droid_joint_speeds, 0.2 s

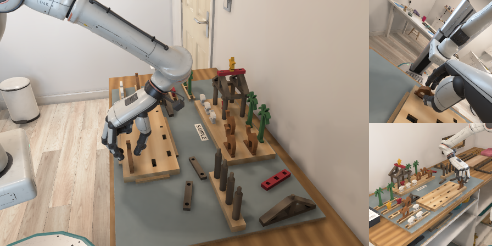R joints 17 30 96 -39 117 138, 452 -135 96, -6 5 -100, -97 24 7, 28, tips 21 42 176, 34 91 178, 9 91 178, -14 57 90, -31 56 82. Torso joints 501. Base. Camera 280 -807 630, 40 74 -54, 88 -48 -1

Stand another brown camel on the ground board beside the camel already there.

[-0.02, -0.06, -0.04, -0.11, 0.17, -0.11, 0.80, 0.000, 0.000, 0.000, 0.000, 0.000, 0.000, 0.000, 0.000, 0.000, 0.000, 0.000, 0.006, 0.002, -0.004, 0.010, 0.001, 0.000, 0.000, 0.00]
